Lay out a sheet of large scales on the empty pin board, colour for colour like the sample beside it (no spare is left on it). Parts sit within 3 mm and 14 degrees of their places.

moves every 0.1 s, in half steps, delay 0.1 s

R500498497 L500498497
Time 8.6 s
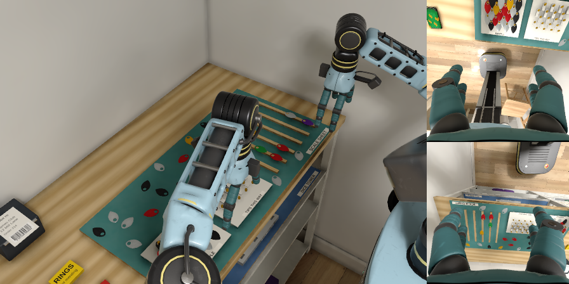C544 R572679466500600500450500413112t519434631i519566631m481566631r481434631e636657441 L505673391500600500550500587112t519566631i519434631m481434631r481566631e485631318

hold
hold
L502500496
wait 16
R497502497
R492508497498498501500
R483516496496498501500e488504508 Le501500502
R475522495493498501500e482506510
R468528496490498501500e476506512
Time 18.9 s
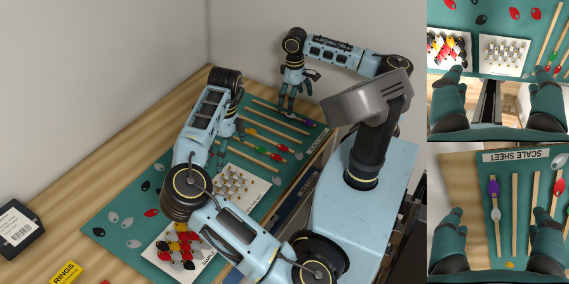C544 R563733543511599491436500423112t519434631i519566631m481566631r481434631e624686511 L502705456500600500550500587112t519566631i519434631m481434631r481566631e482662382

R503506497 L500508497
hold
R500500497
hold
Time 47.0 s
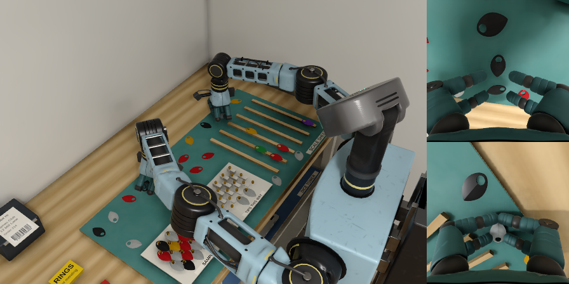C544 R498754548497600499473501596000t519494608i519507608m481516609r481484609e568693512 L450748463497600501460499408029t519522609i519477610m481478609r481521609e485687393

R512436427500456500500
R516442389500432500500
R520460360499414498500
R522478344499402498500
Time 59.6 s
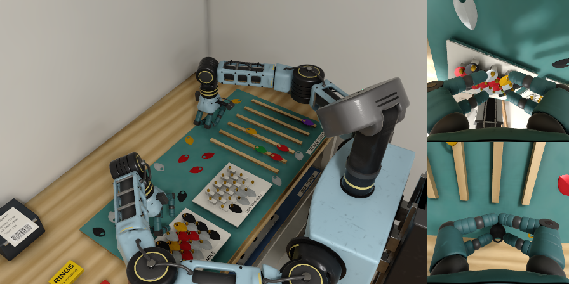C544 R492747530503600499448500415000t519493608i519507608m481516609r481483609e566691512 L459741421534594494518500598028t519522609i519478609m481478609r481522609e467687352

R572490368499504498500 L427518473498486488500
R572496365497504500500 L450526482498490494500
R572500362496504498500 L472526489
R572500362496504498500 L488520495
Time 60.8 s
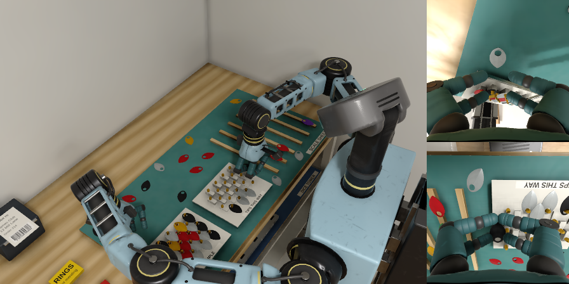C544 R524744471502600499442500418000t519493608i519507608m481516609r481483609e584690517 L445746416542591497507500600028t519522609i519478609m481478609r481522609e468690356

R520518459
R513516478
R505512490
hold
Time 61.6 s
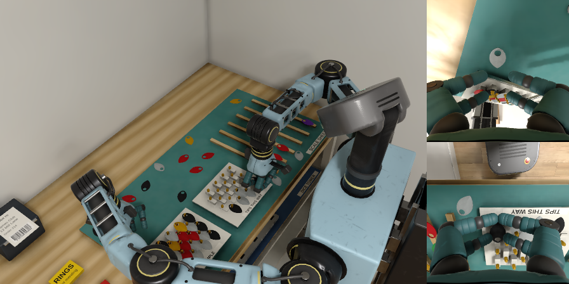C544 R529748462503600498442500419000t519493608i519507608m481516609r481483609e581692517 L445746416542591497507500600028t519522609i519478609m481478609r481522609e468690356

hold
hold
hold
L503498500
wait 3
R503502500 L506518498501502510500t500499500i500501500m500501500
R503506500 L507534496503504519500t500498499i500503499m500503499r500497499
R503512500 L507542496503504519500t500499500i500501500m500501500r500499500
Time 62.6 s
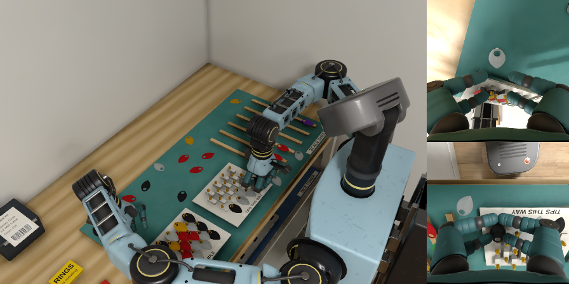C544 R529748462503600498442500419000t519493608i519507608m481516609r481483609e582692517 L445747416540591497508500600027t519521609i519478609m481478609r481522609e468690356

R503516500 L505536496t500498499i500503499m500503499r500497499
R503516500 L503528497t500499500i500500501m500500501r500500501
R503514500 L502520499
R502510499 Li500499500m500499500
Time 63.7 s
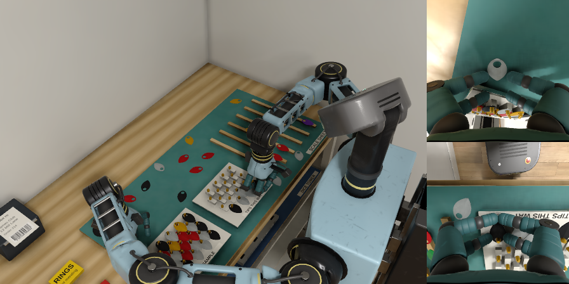C544 R529751463503600498442500419000t519493608i519507608m481516609r481484609e582693517 L445753416533594497509500600023t519519608i519480608m481480609r481520609e467692353

R502496499t500490501i500510501m500503500r500497500 Lt500496501r500495500
Rt500486501i500514501m500506500r500495500 L502504496t500495500i500504500m500505500r500495500
R500492497t500488500 Lt500495500i500505500m500505500r500495500
R497476500500502500500t500493500r500496500 Lt500497500i500502500r500495500
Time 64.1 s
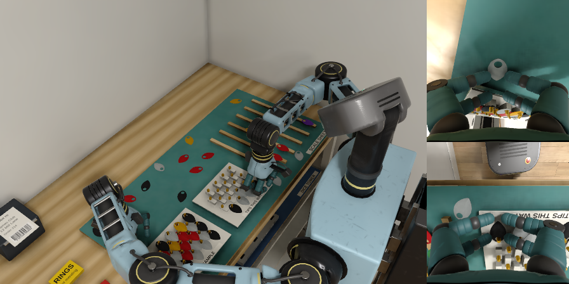C544 R529751463503600498442500419013t519485609i519514609m481518609r481482609e582693517 L445753416533594497509500600016t519516609i519483609m481485609r481515609e467692353

R490460503500508500500 Lt500501500i500499500m500505500r500495500
R462454517500530500500 Lm500505501r500495500
R427456531500556500500i500501500e464480494 Lr500495500
R394470545500580500500e446484489 Lm500505500r500495500
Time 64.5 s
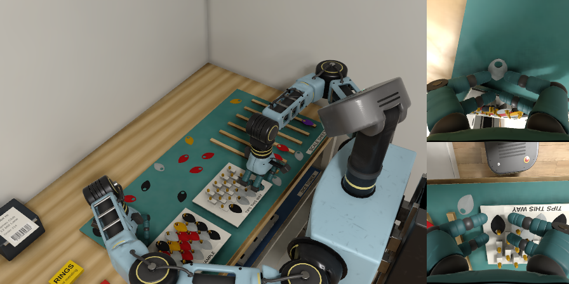C544 R527746463503600498438500421027t519478609i519521609m481522609r481478609e581691517 L445753416533594497509500600016t519516609i519483609m481490609r481509609e467692353

R376482555500594500500e436488484 Li500501500m500501499r500499499
R369492562500602500500e431496480 L502502496t500498499i500503499m500503497r500498498
R364496566501604502500e425498474 L502498496t500497499i500504498m500503497r500497497
R364500569501604502500e419500469 L502492496
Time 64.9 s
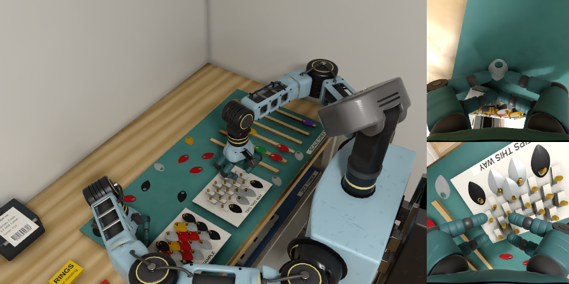C544 R510743471503600496410501457027t519478609i519522609m481522609r481478609e572689514 L445753416533594497509500600016t519516608i519484608m481493609r481507609e467692353

R362500570503604503500e417500461 L503484497
R367500572503604503500e413500456 L504466499i500504499r500498499
R372500572503600503500e411500447 L514448501500502500500t500498499i500503499m500501499r500499499
R385504569503592503500e414502442 L539432512500508500500
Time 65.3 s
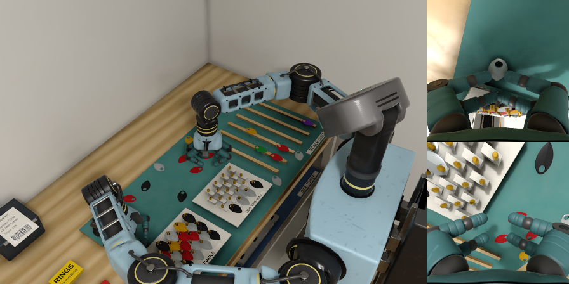C544 R487743481501600496401502512027t519478609i519522609m481522609r481478609e560689508 L445751416534594497509500600016t519516609i519484609m481493608r481506608e467691352

R400510562503580503500e423504440 L571428521500516500500
R425520545503560503500e436506447 L602444534499524498500
R449528533503542503500 L624466541499530498500
R472528519503524503500 L638484545499532498500
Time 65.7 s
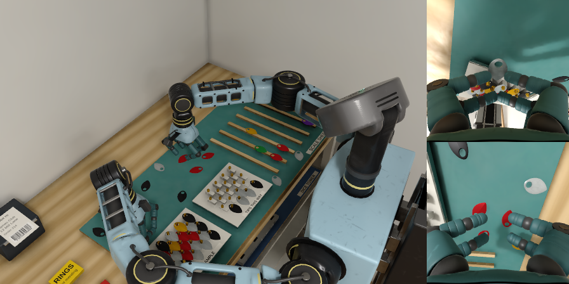C544 R470744491500600496416502555027t519478609i519522609m481522609r481478609e547689499 L453741419533594495516500599016t519516609i519484609m481493608r481506608e467687351

R488522510 L642494547499534498500i500504498m500502499r500498499
R497514503 L644498548500534500500t500497499
R500508500 L642500547502534499500i500505497m500503498r500497498e512496563
L642500547502534499500
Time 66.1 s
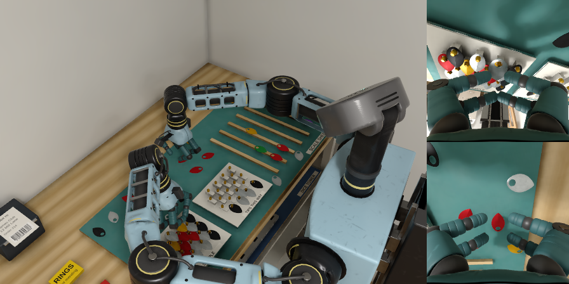C544 R466748493498600497422501563027t519478609i519522609m481522609r481478609e544691496 L474740426531594488533501594016t519516609i519484609m481493608r481506608e468686357

L638500545500534497500t500497498
L627504541500530497500
L612508536500526497500
L586518527502520499500
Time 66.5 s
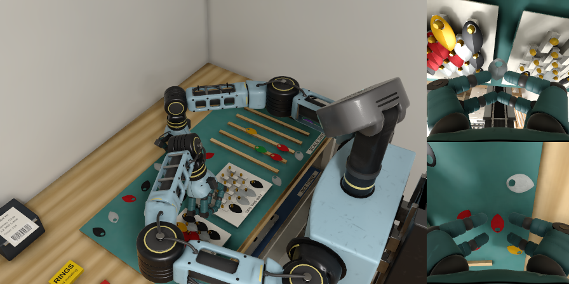C544 R466748493498600497422500563027t519478609i519522609m481522609r481478609e544691496 L495740434529594483550501587016t519516609i519484609m481493608r481506608e470685368

L561526519502514499500r500498499
L535528510t500498499i500503498m500501499r500499499
L517522504500504500500
hold
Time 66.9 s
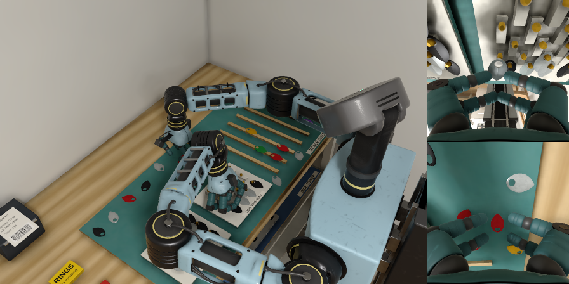C544 R466748494498600497422500563027t519478609i519522609m481522609r481478609e544691496 L507743438528594480558500582016t519516609i519484609m481493608r481506608e473687375

L503508497
hold
hold
hold
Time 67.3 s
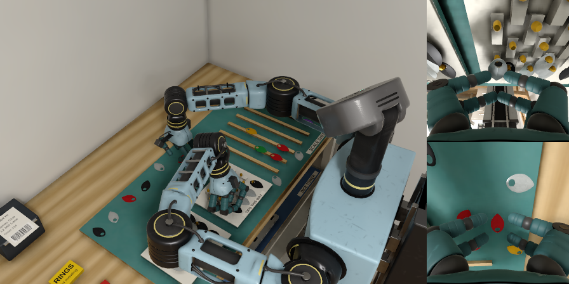C544 R466748494498600497422500563027t519478609i519522609m481522609r481478609e544691496 L507745438528594480558501581016t519516609i519483609m481493608r481506608e473688376

hold
hold
L502500499
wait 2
R503514497500502500500t500501499i500498499m500498499r500502499 L500502497500494500500
R503530497t500503499i500495498m500495498r500505498 L500504497500490500500
R503538497t500501499i500498499m500498499r500502499 L500508497500490500500
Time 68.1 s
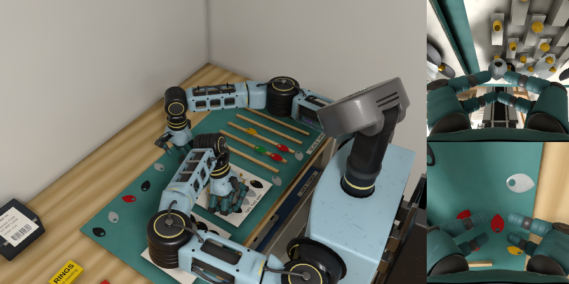C544 R466749494498600497423500563026t519479609i519521609m481521609r481478609e544691496 L507746438528594480557500582016t519516609i519483609m481493608r481506608e473688375

R503534497t500502499i500496498m500496498r500503498 L502512499
R503526497t500500501i500501501m500501501r500499501 L502512499
R503518497 L502510499
hold
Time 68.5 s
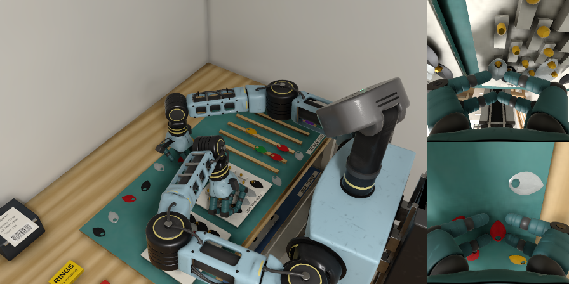C544 R466755493498600497423501564022t519480608i519519608m481519608r481481608e544694496 L507747438529594481554500584016t519516609i519483609m481493608r481506608e473689375

L500504497
hold
Rr500499501
Rm500502501
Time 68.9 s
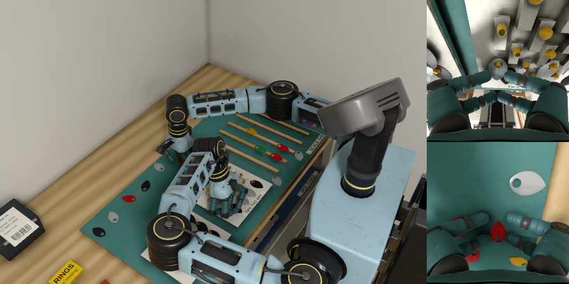C544 R466755493498600497423500564023t519480609i519520609m481519608r481480608e544695496 L507748438529594481554500584016t519516609i519483609m481493608r481506608e473689375

hold
Rt500505500i500495500m500496501r500504501 Lt500499499
L502498499t500499500i500501500m500501500r500499500
Rt500505500i500495500r500504501 L502496499t500501500i500499500m500499500r500501500
R502502499t500505500i500495500m500495500r500505500 Lt500503500i500496500m500496500r500504500
Rt500505500i500495500m500495500r500505500 L502492499t500506500i500494500m500494500r500506500
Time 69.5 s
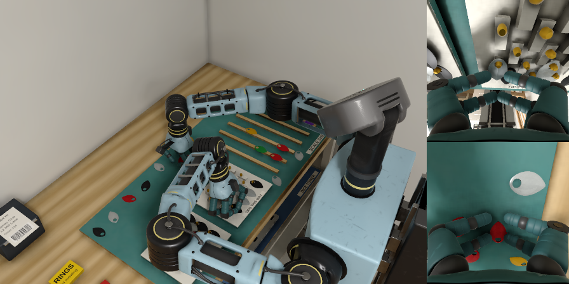C544 R466755493498600497423500564015t519485609i519516609m481516609r481483609e544695496 L507748438529594481554500584016t519516609i519483609m481493608r481506608e473689375

Rt500505500i500495500m500500501r500500501 L494478500500494500500t500506500i500494500m500487500r500514500
Rt500505500i500495500r500500499 L483464501501482502500t500503500i500497500
Rt500505500i500495500m500500499r500500499 L453460506501452504500t500501500
Rt500505500i500495500 L423468508502422506500
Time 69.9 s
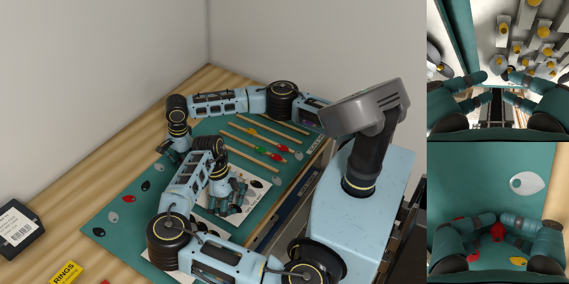C544 R466755493498600497423500564004t519491609i519510609m481516609r481483609e544694496 L506745438529594482552501586028t519522609i519478609m481483609r481517609e473688374

Rt500504500i500495500 L397482512502398509500m500498501r500502501
Rt500500499i500499498m500497499r500502499 L383492513502384509500
R502500499i500499498 L374496515501380510500e486484449
R502496499t500501498i500498497m500496499r500504499 L371500515501378510500
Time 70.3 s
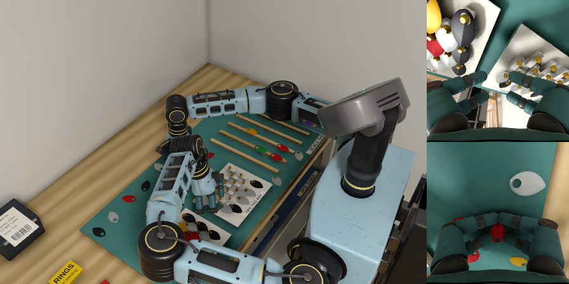C544 R466755493498600497423500564000t519494610i519507610m481516608r481483608e544695496 L493742440530595497507501600028t519522609i519478609m481479609r481521609e470686366

R502490499t500502499i500498499 L368500515498378510500
R502482499i500498499 L364500513496378511500
R505468496500498500500 L361500513495378510500
R511454491500492500500 L359500510494378508500
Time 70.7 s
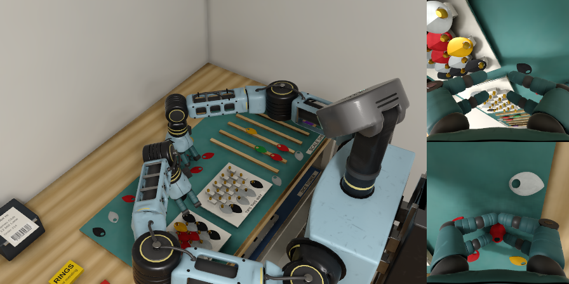C544 R466754493498600497423500564000t519494609i519507609m481516609r481483609e544694496 L472742443522597514444501583028t519522609i519478609m481478609r481522609e468683359

R528440468500474500500e520470520 L359498507492378506500
R547436444500452500500 L358500506492378506500
R570450419500428500500 L358500503491378505500
R588470399500410500500 L361502500490382503500
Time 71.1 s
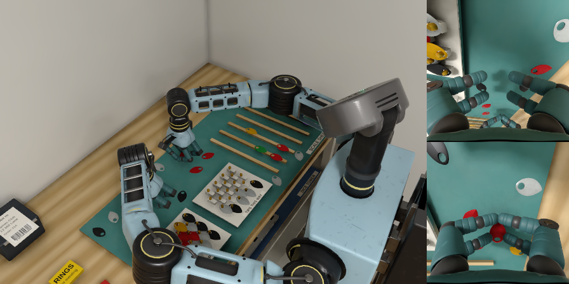C544 R469746490498600497416500555000t519494609i519507609m481516609r481483609e547690499 L449742444508598519405502530028t519522609i519478609m481478609r481522609e469682361

R598488390500398500500 L372504498491390502500
R604496388500394497500e537500529 L387510497491404502500
R605500389500392497500e531498521 L412520496494424502500
R604500391499392496500e524498516 L436526496496444501500
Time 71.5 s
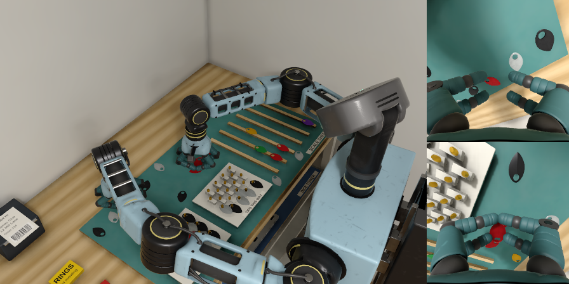C544 R483743474499600497400499508000t519494609i519507609m481516609r481483609e555689505 L427743444497599515405502470028t519522609i519478609m481478609r481522609e472684372

R602500395497394497500e516500510 L465526496497466503500
R597500401497398497500 L486520496
R588502412499406498500 L500514497
R576506422500418497500
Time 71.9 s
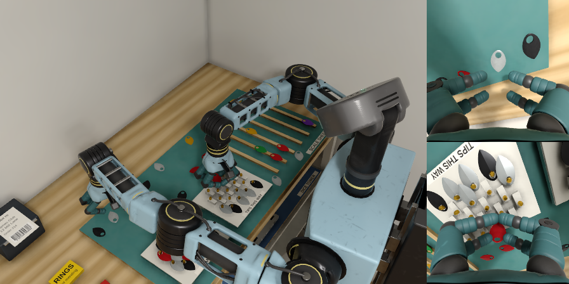C544 R499743458501600498412499453000t519494609i519507609m481516609r481483609e558689508 L418746443493599512415501447028t519522609i519478609m481478609r481522609e478688383

R559512439500434497500
R543518455500452497500 L503502497
R528520474499470498500t500501499
R515516487
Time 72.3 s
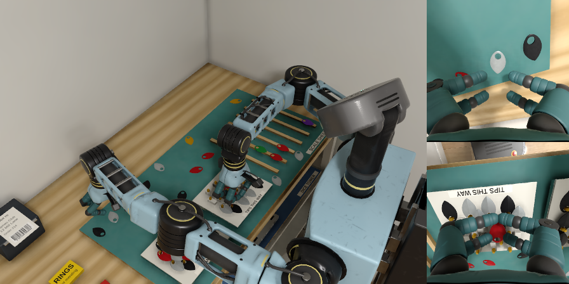C544 R509744448502600499437500422000t519494609i519507609m481516609r481483609e558690507 L418748443493599511415500447028t519522609i519478609m481478609r481522609e478689384

R508512494
hold
hold
hold
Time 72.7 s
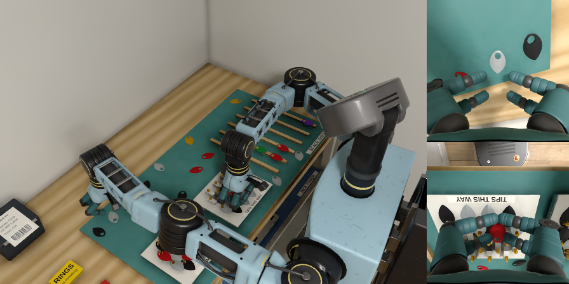C544 R511747447502600498442500418000t519494609i519507609m481516609r481483609e557691507 L418748443493599511415500447028t519522609i519478609m481478609r481522609e478689384

R502500499
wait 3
R500502500500496500500t500500499i500499499 L505512496507500505500i500501500m500501500r500499500
R500506500500492500500 L506526495514500507500t500498499i500504498m500504498r500496498
R500512500 L506534495514500507500t500499500i500501500m500501500r500499500
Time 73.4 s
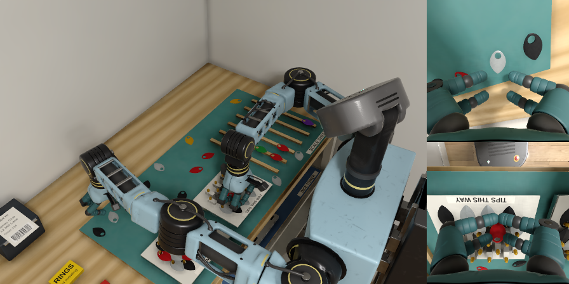C544 R511747447503600498442500418000t519494608i519507609m481516609r481483609e557691507 L418748444492599512415500447028t519522609i519478609m481478609r481522609e478689383

R500514500t500501500 L506532495t500498499i500503499m500503499r500497499
R500516500 L505524496t500499500i500500501m500499500r500501500
R501514502i500498499 L504516499
L504510499
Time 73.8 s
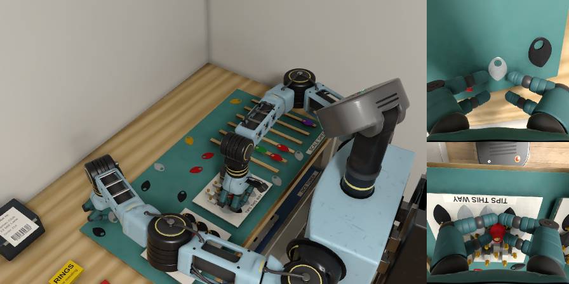C544 R511749447503600498445500416000t519494609i519507608m481516609r481483609e558692507 L418753443489598517415500447024t519520609i519480609m481481609r481519609e473690375

Rt500502499 L503504497
hold
R502500499
Rt500501499 Lt500501501i500499501
hold
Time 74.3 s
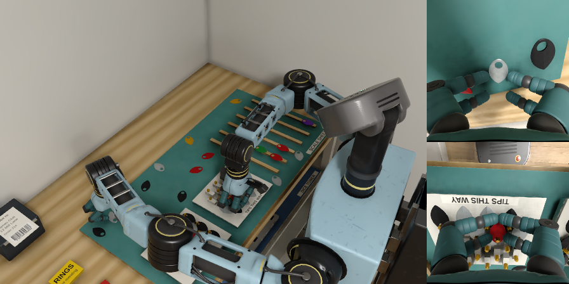C544 R511750447503600498445500416000t519494608i519507608m481516609r481483609e558693507 L418754443489598517415500447023t519520609i519480608m481479609r481521609e473690375

Ri500499499 Lt500496501i500504501m500505500r500495500
Rt500496500i500503500m500498499r500502499
R502496499t500489501i500510501m500503500r500498500 Lt500495500
Rt500485501i500514501m500506500r500495500 Lt500495500i500505500m500505500r500495500
R500492500m500506500r500494500 Lt500495500i500505500m500505500r500495500
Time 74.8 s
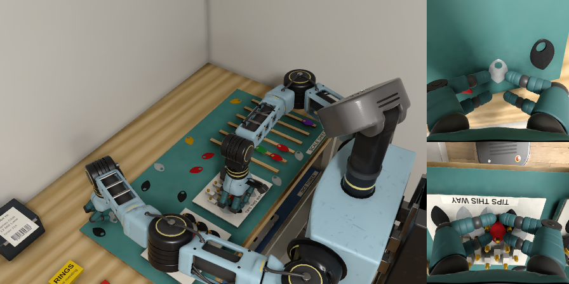C544 R511750447503600498445500416008t519488609i519512609m481517609r481483609e558693507 L419754443489598517415500447017t519516609i519483609m481484609r481516609e473690375

R500478503500498500500t500493500i500508500r500496500 Lt500500501i500500501
R496464511500492500500 Lm500505501r500495501
R486458546500476500500 Lt500500499i500500499m500505500r500495500
R475462582500456500500 Lm500505500r500495500
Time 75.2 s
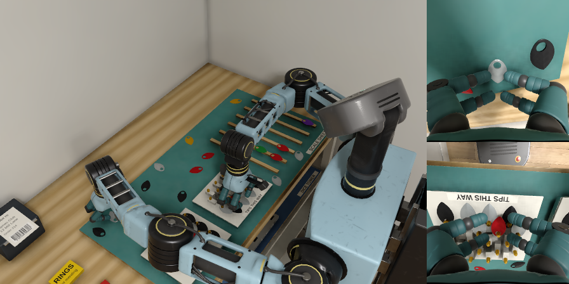C544 R511747448503600498447500415027t519478609i519522609m481522609r481478609e558692507 L419754443489598517415500447016t519516609i519483609m481489609r481511609e473690375

R467476615500440500500e542486525 Lm500505500r500495500
R462486632500432500500e545490522 Lm500500499r500500499
R459494640501428502500e538492517 Lt500498499i500503499m500502498r500498498
R456498643503426500500e529496512 L503498497t500497499i500504498m500502497r500498497
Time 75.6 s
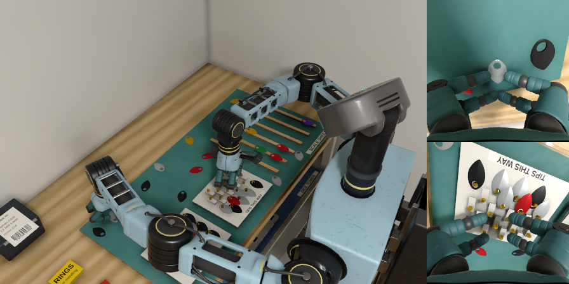C544 R505743465503600498475499403028t519478609i519522609m481522609r481478609e564690511 L418754443489598517415500447016t519516608i519483608m481493609r481507609e473690375

R456500643503426500500e516498507 L503492497
R456500637503428500500e508500503 L503484497
R462504625503434500500e497502500 L507466499500504500500
R466510608503442500500e490502498 L516450500500512500500t500498499i500503499m500501500r500499500
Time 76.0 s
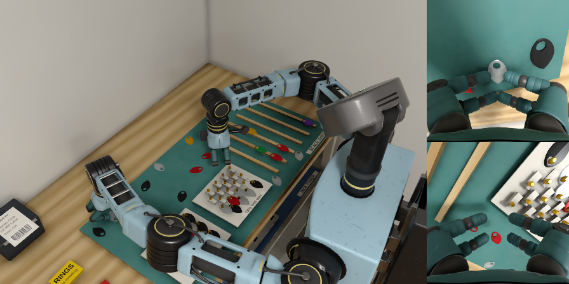C544 R497743487504600499515499401028t519478609i519522609m481522609r481478609e568689513 L418753443489598517415500447016t519515609i519483608m481493607r481507607e473689374

R475520582503456500500 L544438502500536500500t500499499
R483526557501470502500 L575434505500562500500
R489526530501482502500 L604448508500586500500
R495520512 L623466508500602500500
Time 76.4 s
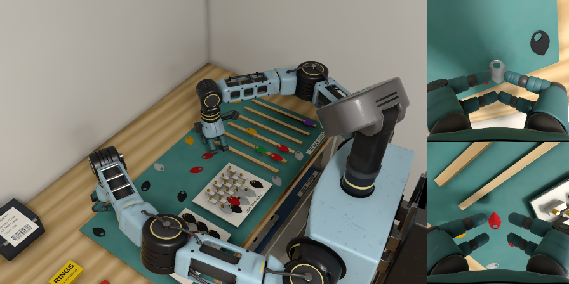C544 R493746500504600500538499407028t519478609i519522609m481522609r481478609e567690512 L425744445492598519406500465016t519516609i519483609m481493608r481507608e471685370

R498514504 L631482506502610499500t500498499
L634494504500614497500
L636498502499616498500t500497499i500504499m500502499r500498499
L635500501499616498500i500504498e500502500
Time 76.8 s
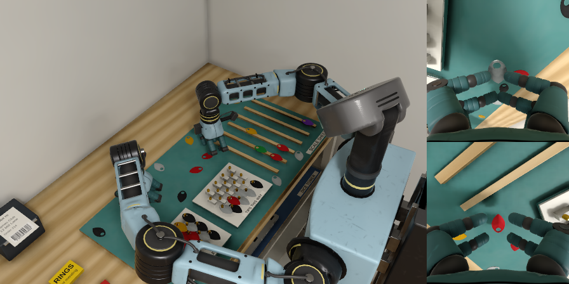C544 R492748501503600501540499408028t519478609i519522609m481522609r481478609e567691512 L445741446504598520403499522016t519515609i519483609m481493608r481507608e469682363

L635500498499616498500e502500509
L632500495499616498500i500505497m500502498e505498515
L631500493500616497500t500497498e505504522
L628500493500616497500
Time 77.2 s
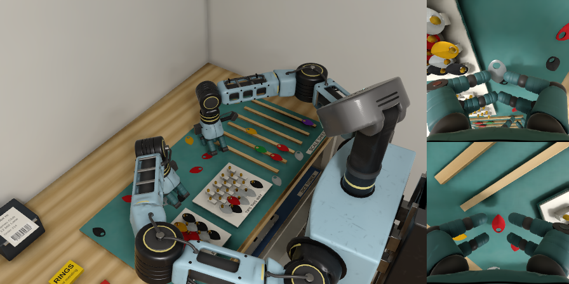C544 R492748501503600501540500408028t519478609i519522609m481522609r481478609e567691512 L466741447514598514434499575016t519515609i519483609m481494608r481507608e469681363

L624500492500614497500
L621500491499614498500
L617500490499612498500
L610500490499608498500
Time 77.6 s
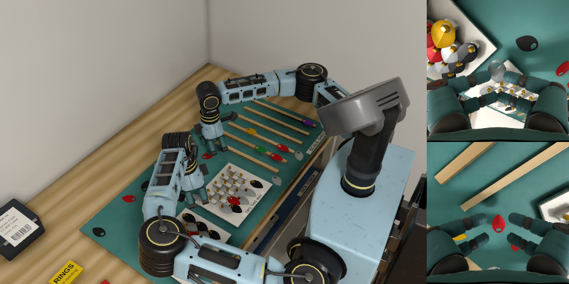C544 R492748501503600501540500408028t519478609i519522609m481522609r481478609e567691512 L486741446520598502490500600016t519515609i519483609m481494608r481507608e471682367

L599502489499598498500
L584506491499586498500
L567512493500570500500
L550516494502552499500
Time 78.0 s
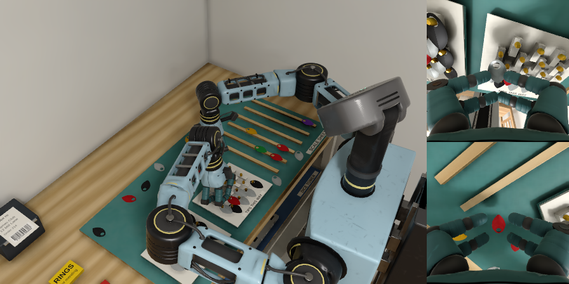C544 R492748501503600501540500408028t519478609i519522609m481522609r481478609e567691512 L501742445518598491542501591016t519515609i519483609m481494608r481507608e473683375

L530518495502532499500
L516514497t500498499i500504498m500501500r500499499
L506510498
L503506497
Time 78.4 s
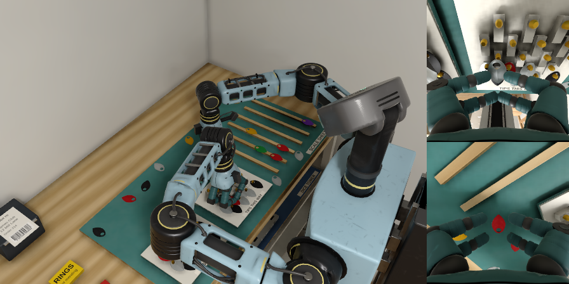C544 R492748501503600501540500408028t519478609i519522609m481522609r481478609e567691512 L506744445517598488558500581016t519515609i519483609m481493608r481507608e475684378

L500504497500500500500
hold
L500500497
hold
hold
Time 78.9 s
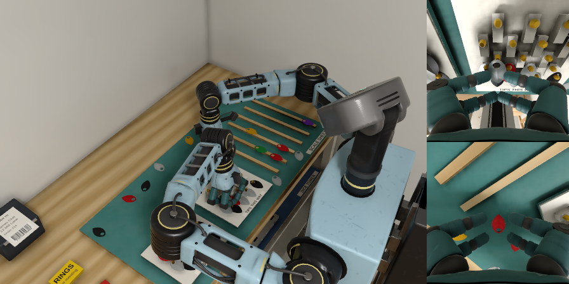C544 R492748501503600501540500408028t519478609i519522609m481522609r481478609e567691512 L506745445517598488558500581016t519515609i519483609m481493608r481507608e475685378

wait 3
L499498496
hold
hold
L500500497
hold
hold
R500514494t500502499i500498499m500498499r500502499 L498502501500506500500
R499530493t500503498i500495497m500495497r500505497 L495504504500510500500
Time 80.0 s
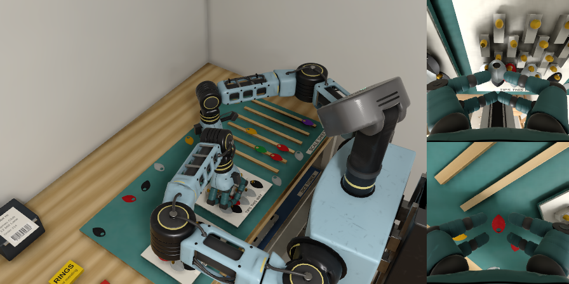C544 R492748501503600501540500408028t519478609i519522609m481522609r481478609e567691512 L506745445517598488558500581016t519515609i519483609m481493608r481507608e475685378

R500538494t500501499i500498499m500498499r500502499 L495506504
R500534497t500502499i500496498m500496498r500504498 L497506500
R500526497t500500501i500501501m500501501r500499501 L499508498
R502518496 L500510497
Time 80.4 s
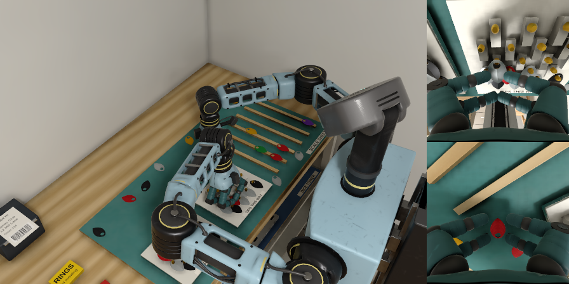C544 R492753501503600501540499408023t519480608i519519608m481519608r481481608e566693512 L505746445517598487562500579016t519515609i519483609m481493608r481507608e475685379

Ri500502502 L500512497
L500510497
Rm500501501r500499501
L502504499
